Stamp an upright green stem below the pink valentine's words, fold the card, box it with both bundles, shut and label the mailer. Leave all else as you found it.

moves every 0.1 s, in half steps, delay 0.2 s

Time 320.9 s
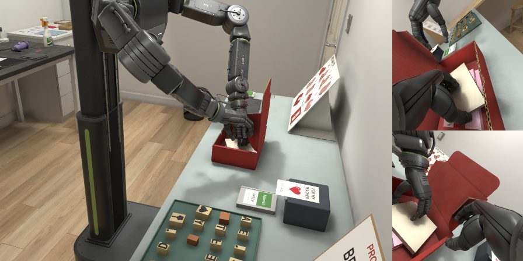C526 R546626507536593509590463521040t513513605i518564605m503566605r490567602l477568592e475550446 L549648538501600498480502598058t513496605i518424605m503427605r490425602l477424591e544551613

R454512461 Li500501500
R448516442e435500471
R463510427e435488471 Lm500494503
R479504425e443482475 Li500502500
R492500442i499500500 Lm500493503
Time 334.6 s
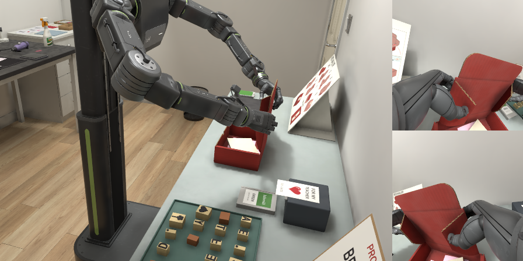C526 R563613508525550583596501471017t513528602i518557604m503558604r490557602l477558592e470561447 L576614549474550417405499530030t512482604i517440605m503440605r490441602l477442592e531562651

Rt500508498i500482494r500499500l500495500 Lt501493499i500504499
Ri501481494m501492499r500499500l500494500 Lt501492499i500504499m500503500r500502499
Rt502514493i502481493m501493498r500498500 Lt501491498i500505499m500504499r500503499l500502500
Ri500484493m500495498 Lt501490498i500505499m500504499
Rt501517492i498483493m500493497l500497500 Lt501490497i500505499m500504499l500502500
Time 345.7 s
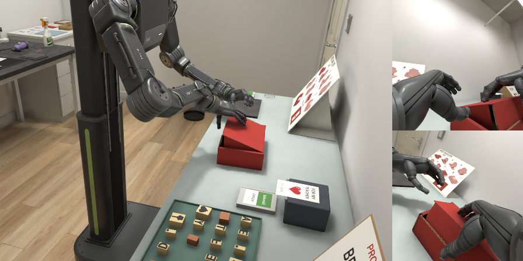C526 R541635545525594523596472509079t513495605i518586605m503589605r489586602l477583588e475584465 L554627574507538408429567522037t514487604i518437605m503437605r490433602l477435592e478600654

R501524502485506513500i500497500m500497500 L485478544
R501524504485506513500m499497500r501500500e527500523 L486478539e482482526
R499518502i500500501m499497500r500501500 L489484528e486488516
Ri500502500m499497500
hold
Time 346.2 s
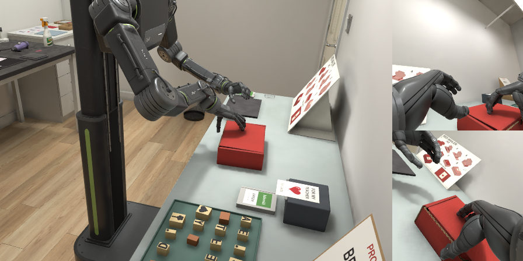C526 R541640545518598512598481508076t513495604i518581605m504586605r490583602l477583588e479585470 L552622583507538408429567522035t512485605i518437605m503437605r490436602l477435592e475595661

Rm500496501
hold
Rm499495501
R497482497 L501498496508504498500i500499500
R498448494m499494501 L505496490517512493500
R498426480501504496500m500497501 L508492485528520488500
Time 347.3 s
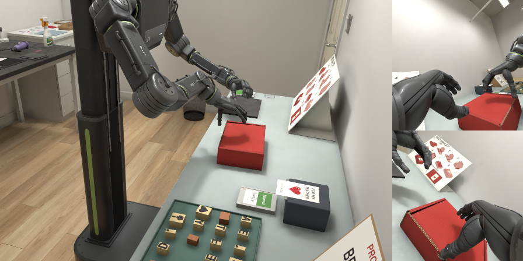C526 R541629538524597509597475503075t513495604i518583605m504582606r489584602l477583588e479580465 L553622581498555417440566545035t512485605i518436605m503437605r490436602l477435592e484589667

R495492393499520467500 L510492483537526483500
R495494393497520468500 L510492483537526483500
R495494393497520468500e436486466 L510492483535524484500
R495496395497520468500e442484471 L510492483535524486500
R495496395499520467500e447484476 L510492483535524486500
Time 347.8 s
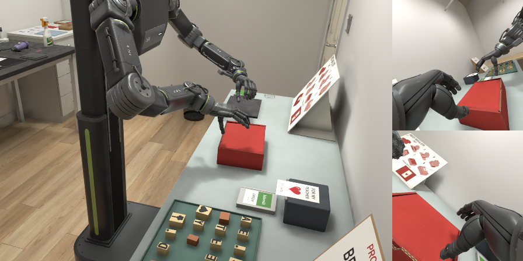C526 R542626516546589503589455490075t513495604i518583605m503583605r489584602l477583588e465578455 L555621578491575435458556571035t512485605i518436605m503437605r490436602l477435592e498579670

R495496395499522467500e451486481 L509492481535526486500
R495496395499522467500e458488485 L507492481537526483500
R495496395497522468500e463490488 L507494481537526483500
R495496395497520468500e470492490 L507494481537526483500
R496494397497520468500e475494493 L509494481535526486500
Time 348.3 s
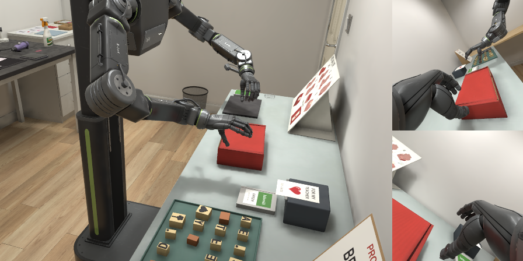C526 R543625494565576494573436478075t513495604i518583605m503583605r489584602l477583588e454574449 L557620575489590458477539589035t512485605i518436605m503437605r490436602l477435592e511571668

R496496397499520467500e482498497 L509492481535526486500
R498496397499520467500 L509494481535524484500
R498496397499522467500 L507494479535524484500
R498494397497522468500 L507494479535524484500
R497496416498518471500e490516509 L506494484530522487500
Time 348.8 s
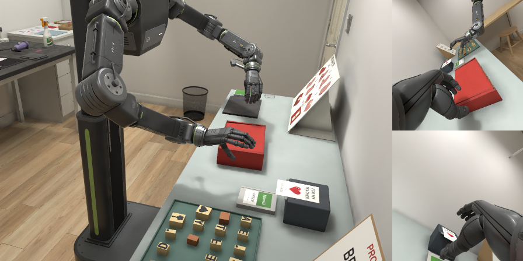C526 R543623472579559484553421469075t513495604i518583605m503583605r489584602l477583588e448573447 L560620572494598483498516599035t512485605i518436605m503437605r490436602l477435592e521567662

R497496447e492516509 L504496491521514492500
hold
hold
hold
hold
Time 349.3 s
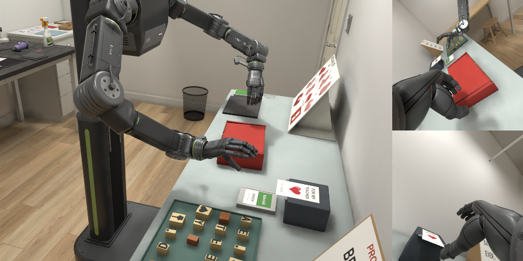C526 R543622458585547476538414465075t513495604i518583605m503583605r489584602l477583588e446575448 L561619570500600500509500600035t512485605i518436605m503437605r490436602l477435592e527565655

hold
Ri499501500m500495500r500499500
Rt500498500i498503500m500478494r500485499l501494502
Rt500496499i497504499m501459477r501460486l503472502
Rt500495499i496504499m502463464r502454465l506452485
Rm502479467r502471459l504460465
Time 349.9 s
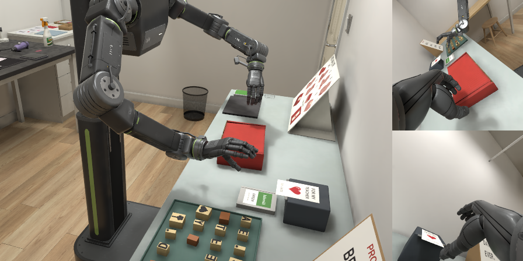C526 R543622458585547476538414465073t513494605i517585605m503574604r489579602l477581589e446575449 L561619570500600500509500600035t512485605i518436605m503437605r490436602l477435592e527565655

Rm501494484r501490472l503481464
Rm500498494r501499490l500497479
Rm500500496r500500498l500501494
R498500501t500502501i500493502m500500497r500500496l500501496
R504512499t500508501i500487501
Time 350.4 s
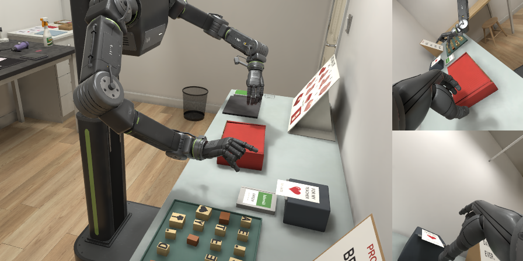C526 R543622458585547476538414465060t513490603i513589604m505537566r492534559l482532554e446575449 L561619570500600500509500600035t512485605i518436605m503437605r490436602l477435592e527565655

R512524497t500511501i500485501e505526519
R518534497t500511501i500489500
R519536495i500489500
R521536494t500504499i500490500
R523534493t500504498i500496500
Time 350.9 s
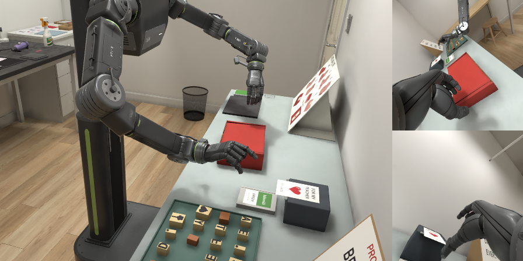C526 R545626458585547476538414466042t513500606i513573605m505537563r492534555l482533550e447578451 L561619570500600500509500600035t512485605i518436605m503437605r490436602l477435592e527565655

R527532492t500507499i500497500
R531528491t500510500
R533526491t500504500i500493499
R532522489t501516498i502481496m500500498r500500498l500500498
R521516494t500503500i500501500m500500499r500501500l501500500
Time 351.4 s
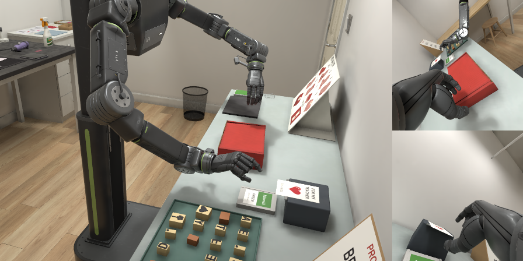C526 R551633456585547476538414466027t513510605i513564606m505537563r492534555l482533550e452583456 L561619570500600500509500600035t512485605i518436605m503437605r490436602l477435592e527564655

Rm500500501r500500501
Rm500500501r500500501l500500501
hold
hold
R527500492t500507500i500495500
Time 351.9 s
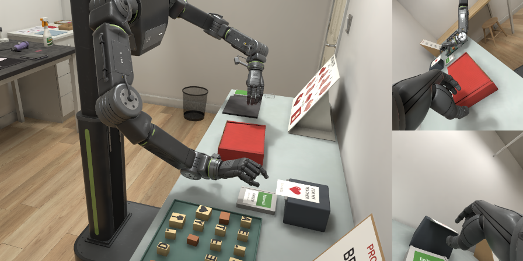C526 R555636455585547476538414466021t513516605i513562605m505536562r492534556l482533550e456586459 L561619570500600500509500600035t512485605i518436605m503437605r490436602l477435592e527564655

R553502483i500495500
R573502477i500495500
R574502477t500505500i500495500
R554500485t500504500i500495500
Rt500504500i500495500
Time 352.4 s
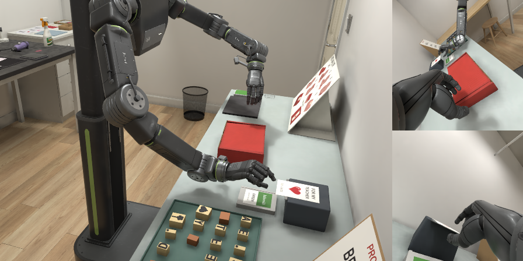C526 R562637453585547476537414466013t513522605i513558605m505536562r492534556l482533550e462587462 L561619570500600500509500600035t512485605i518436605m503437605r490436602l477435592e527564655

Rt499505500i500495500
Rt499505500i500495500
Rt500505500i501495500
Rt500505500i500494500
Rt500505500i500495500
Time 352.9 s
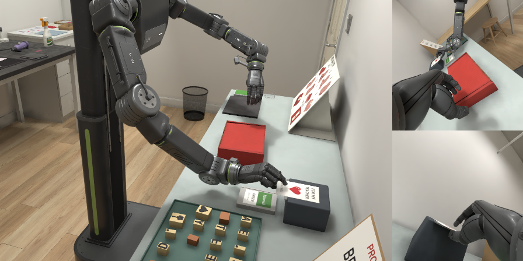C526 R569637451585547476538414466002t512528605i513551606m505536562r492534556l482533550e467588465 L561619570500600500509500600035t512485605i518436605m503437605r490436602l477435592e527564655

Rt500506500i501494500
Rt500505498i501495498
Rt501508496i502490496m500500498r500500498l500500498
Rt501509496i501491496m500500497l501500498
R498496501t501511496i501493497r500500497l501500498
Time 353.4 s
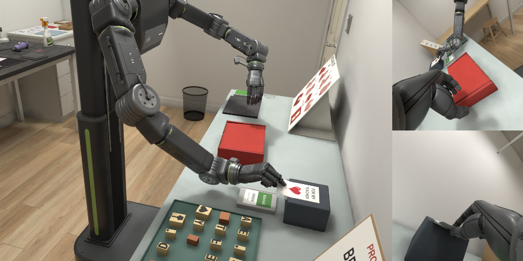C526 R569637451585547476538414466000t513534605i514545606m505536562r492534556l482533550e467588465 L561619570500600500509500600035t512485605i518436605m503437605r490436602l477435592e527564655

R496480501i501494497m500500497l501500498
R496462501r500500498
R492442502m500500497r500500498l500500498
R488428503t502510496r500500498l500500498
R487420504e470464454
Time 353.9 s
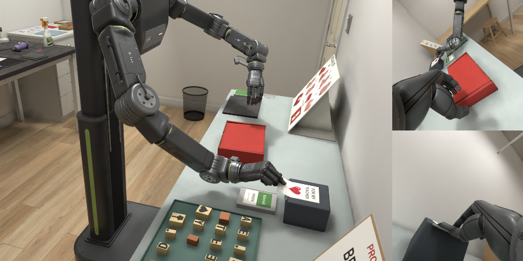C526 R569635451585547475538414465000t512533604i514542605m505537558r492534552l483533547e466587463 L561619570500600500509500600035t512485605i518436605m503437605r490436602l477435592e527564655

R485418506t502509497i501495498m500500498r500500498l500500498e470460454
R481414514
R477416527
R471434558i501496498m500501498r500501499l500501499
R468458590499496498500
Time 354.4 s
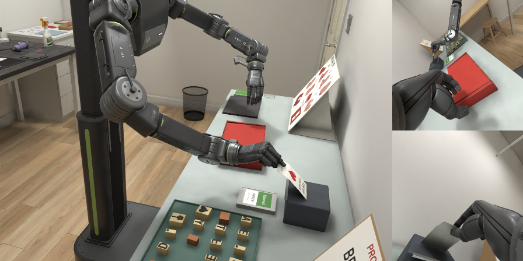C526 R567619452584547475538414465000t512533604i514541605m505537555r492534549l482533544e459579454 L561619570500600500509500600035t512485605i518436605m503437605r490436602l477435592e527565655

R465480616
R464494629500494500500i500496498r499501499l500501499e500526521
R464502635
R464504635500494500500e496552543
R464504637e482572561
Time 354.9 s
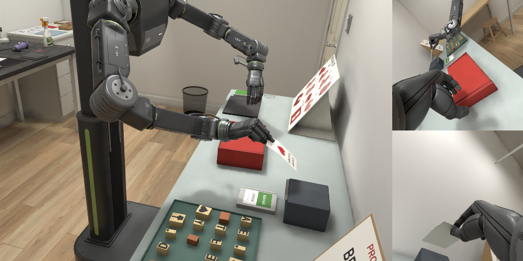C526 R560611469585547477539414466000t513533604i515541605m505538553r492535548l482534543e455579452 L561619570500600500509500600035t512485605i518436605m503437605r490436602l477435592e527565655

R464502635499496498500e473582574
R463502633499496498500e470580585
R461504634499496498500e470576592
R463504633499494498500e470570598
R463504633e474562599
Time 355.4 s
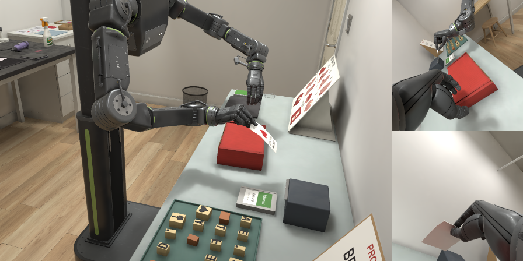C526 R553612497585548479540414467000t512533604i514541605m505538553r491535547l482535543e451592464 L561619570500600500509500600035t512485605i518436605m503437605r490436602l477435592e527565655

R463504633500496500500t503510497r500501499e472556606
R465504626500496500500e479544600
R474502591
hold
R492498517
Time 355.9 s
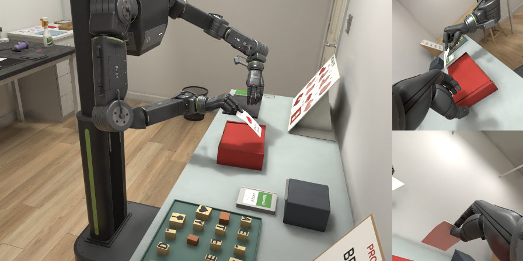C526 R545613525586548481541414469000t513533605i514541605m505538553r491536547l482535543e445605485 L561619570500600500509500600035t512485605i518436605m503437605r490436602l477435592e527565655

hold
hold
hold
hold
R516532498 L499502484
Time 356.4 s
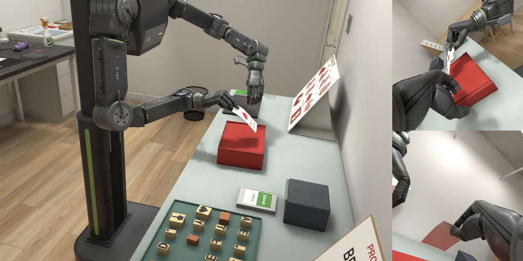C526 R543613531586547482541414469000t513533605i514542605m505538553r491536547l482535543e444607490 L561619570500600500509500600035t512485605i518436605m503437605r490436602l477435592e527565655

R532564497 L503504466
R530574498 L507506452
R514564498501500504500 L509508450
R496550501503498510500 L506508448
R486542502504498513500 L504508449
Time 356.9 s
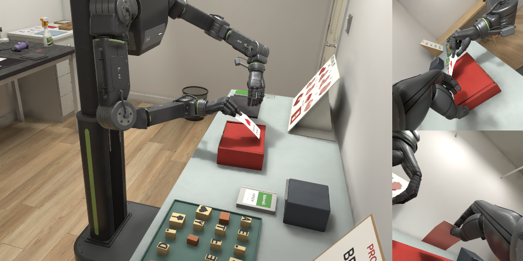C526 R547620531586547482540414469000t513533605i514542605m505538553r491536547l482535543e447607492 L562620566500600500509500600035t512485605i518436605m503437605r490436602l477435592e529566651

R482538503505500517500 L506506448
R482540501504500520500 L506506448
R482540501504500520500 L508506448
R484538502503500518500 L507510444
R488528501503500512500 L496520426
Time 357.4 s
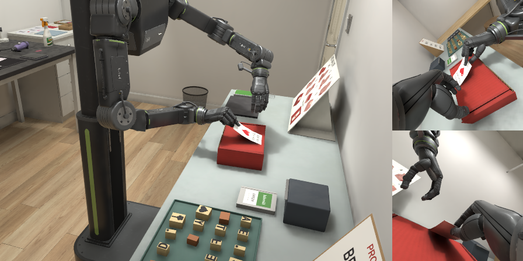C526 R545630531582555484548419468000t513533605i514542605m505538553r491536547l482535543e446608494 L564622555499600500510500600035t512485605i518436605m503437605r490436602l477435592e533568642

R492514502 L483532405
L475540391
L472544387
L479548410
L483550440
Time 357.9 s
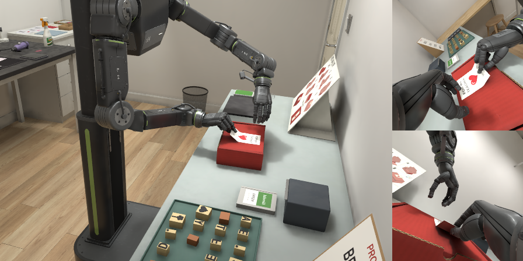C526 R543636532577562485554423466000t513534605i514542605m505538553r491536547l482535543e444608494 L563627539499600500510500600035t512485605i518436605m503437605r490436602l477435592e535572627

L489548470
L494542487
L497530497
R498500501
Rt504510496i501496498 Lm500499500
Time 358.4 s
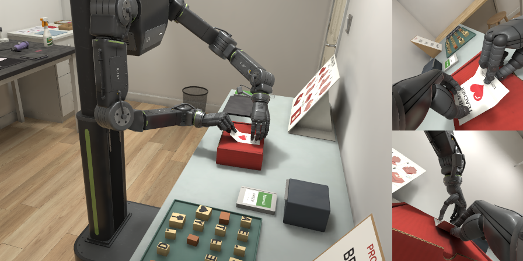C526 R543636531577562485555423466000t513534604i514542605m505538553r491536547l482535543e444608494 L561637527499600501510500600035t512485605i518436605m503437605r490436602l477435592e533576614

hold
Lt500499499
hold
Lm500498501
Rt502508498i500497499
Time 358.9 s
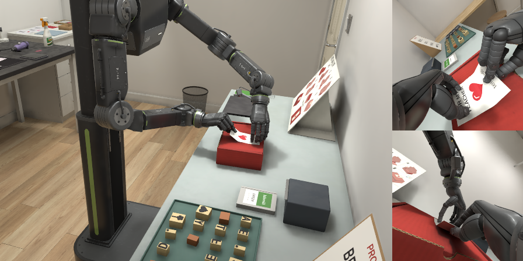C526 R543636531577562485554423466000t513534604i514542605m505538553r491536547l482535543e444608494 L561638526500600500509500600036t512486605i518436605m503437604r490436602l477435592e533577613

R498498501t501503499i500499500 L497508503500500500500
R498496501t500499500i500501500 Lm500498502
Rt500499500
R500496500t501498500i500502501 Li500500501m500497502
R500496500t501498499i500504501 Lt501498501
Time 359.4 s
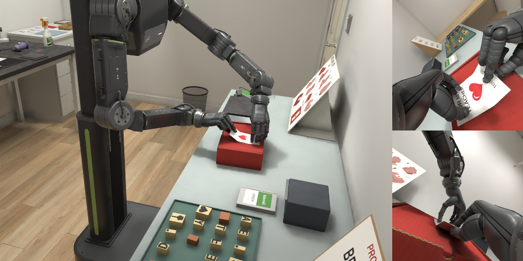C526 R543636532577562485555423466000t513533604i514543605m505538553r491536547l482535543e444608494 L561638526500600499509501600036t512486604i518436605m503437604r490436602l477435592e533577613

R500494500t501495499i499509501m500500501r500499501l500500501
Rt500488500i498515500m500499505 Lt501498501
R498494501t500486500i498514500m500500505r500499505l500499503
Rt501487500i499507499m500500505r500499504l501498505 Li499499500m500496502
R492494502m500501503
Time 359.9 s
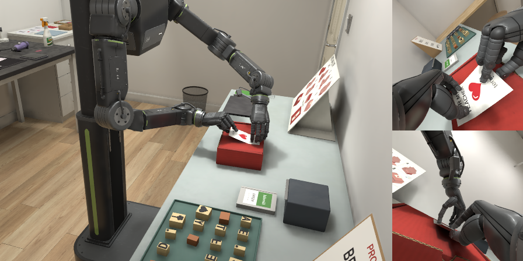C526 R543635531577562485554423466004t512527604i514549607m505537555r491535548l481535543e444608494 L561638526500600499509501600035t513485605i518437606m503437605r490436602l477435592e533577614

R477492507t501496500m500500502r500500502l500500503
R463492509t500504500m500500502l500500501 Lt500499499m500496501
R448492509t500508500r500500502l500500501 L498510501t500500499
R440488507l500500501 Li501500499m500495501
R430478497m500500501r500500502e440492486
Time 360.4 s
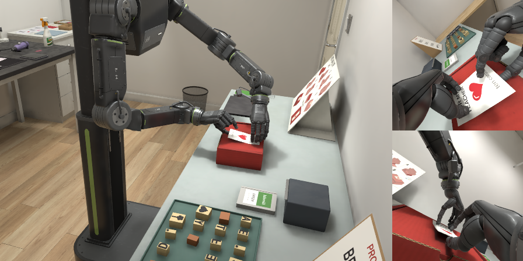C526 R541634532577562485555423466018t513516604i513556606m505537560r491534553l482533548e442608494 L561638526500600499509501600035t513484605i517436606m503437605r490436602l477435592e533577613

R421468485l501500501e425486478 Li501500500
R417458465
R421454448t499501500
R438452420
R455452394 Lm500494502
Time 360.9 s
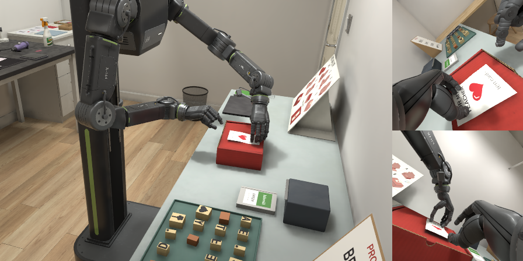C526 R526629531577562485555424466012t513522604i513556606m505537562r491534555l482533550e430606489 L561638526500600499509501600036t513485604i518436605m503437605r490436602l477435592e533577613

R469452378
R477454377
R485466413 Lt500500501m500494503
R493480452 Li499500500
hold
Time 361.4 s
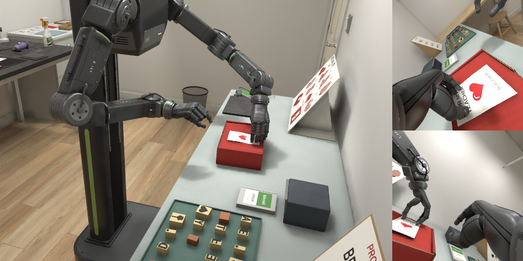C526 R517619510577562485555424466011t512523604i513556606m505537562r492534555l482533550e419594470 L561638526500600499509501600036t513485604i518436605m503437605r490436602l477435592e533577613

Lt500499500m500492502
hold
Li501500500
hold
Lm500492502
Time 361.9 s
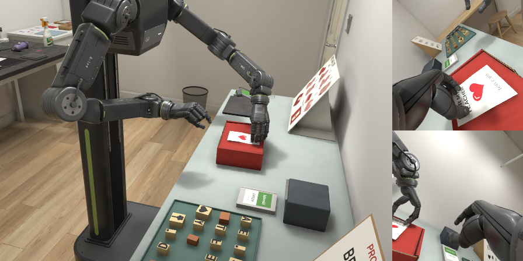C526 R516617504577562485555423466011t512523604i513556606m505537562r491534555l482533550e418589466 L561638526500600499509501600035t513485605i517436605m503437605r490436602l477435592e533577613

R499502498
hold
Lm500491502
hold
hold
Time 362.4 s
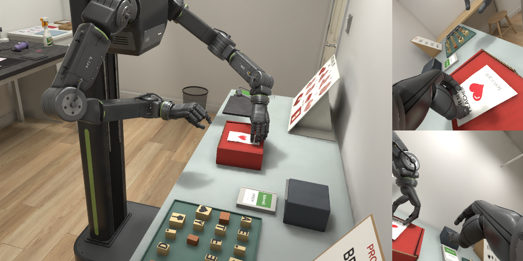C526 R516617504577562485554423466011t512523604i513556606m505537562r491534555l482533550e418589466 L561638526500600500509500600035t513485605i518437605m503437605r490436602l477435592e533577613

L467492509
L442480515t499500500
R500498500 L436492516
L446506513m500502500
L442502515t500501500m500506499
L434486517m500507498
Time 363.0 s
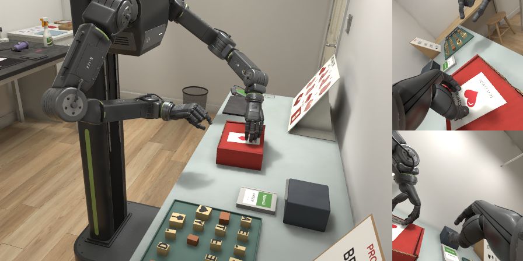C526 R516617503577562485555423466011t512523604i513556606m505537562r491534555l482533550e418589465 L555636527500600500509500600039t512484605i518437605m503429607r490436602l477435592e533577618

L440494515
L455514511
L475520507
L488514503
hold
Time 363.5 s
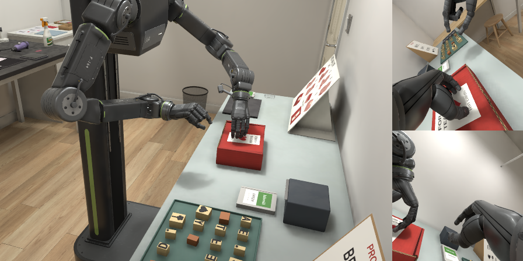C526 R516617503577562485555423466011t512523604i513556606m505537562r492534555l482533550e418589465 L543637530500600500509500600036t512485605i518437605m503436605r490436602l477435592e530580624

hold
Rt500497500i500502499 L501464512t501503500i500497500m500497501r500497500l500496500
Rt500492500i500508499 L505432526t501510500i500491500m500490501r500492500l500491500e519466532
Rt500487501i500513500 L515422558t501512500i500489500m500488500r500489500l500489499
Rt500483500i499516500m500499501 L521440590t500508500
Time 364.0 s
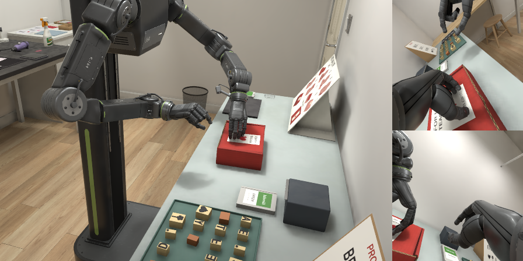C526 R516617503577562485555423466013t512522604i513557605m505537562r491534555l482533550e418589465 L542636531500600500509500600040t512487605i518435605m503434605r490434602l477432592e530580624

Ri500512500 L527460611m500497500
L531470622
L531474624
L532476626
L531476624
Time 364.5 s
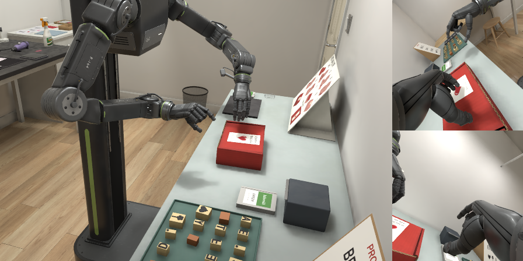C526 R516617504577562485555423466039t512504604i513575605m505536563r491534555l482533550e418589465 L547625550500600500509500600059t513497605i518425605m503424606r490424602l477423591e530572641

L531478624
L531476624
L532478618
L522484585
L511490547
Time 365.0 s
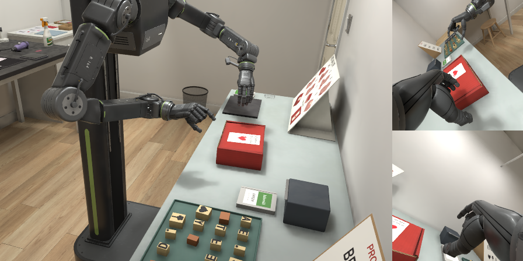C526 R516617504577562485555423466040t512503604i513575605m505536563r491534555l482533550e418589465 L553620575500600500509500600059t513497605i518425605m503425606r490424602l477423591e523564660

hold
hold
hold
hold
hold
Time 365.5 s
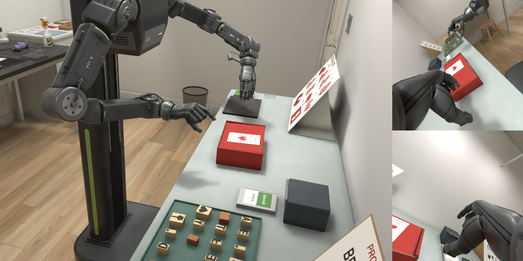C526 R516617504577562485555423466040t512503604i513575605m505536563r491534555l482533550e418589465 L556619584500600500509500600059t513497605i518425605m503425606r490424602l477423591e520560666

hold
R496498501
hold
hold
hold
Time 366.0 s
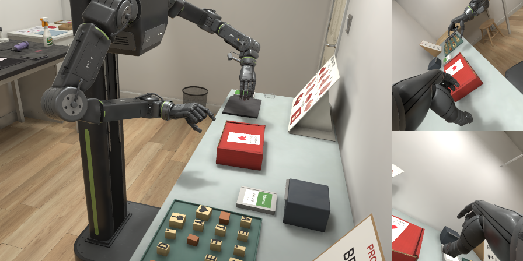C526 R516617504577562485555423466040t512503604i513575605m505536563r491534555l482533550e418589465 L556619584500600500509500600059t513497605i518425605m503425606r490424602l477423591e520560666

hold
hold
hold
hold
hold
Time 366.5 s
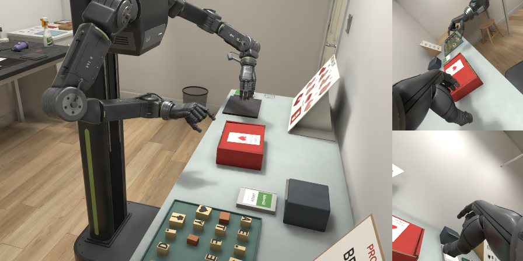C526 R516617504577562485555423466040t512503604i513575605m505536563r491534555l482533550e418589465 L556619584500600500509500600059t513497605i518425605m503425606r490424602l477423591e520560666

done
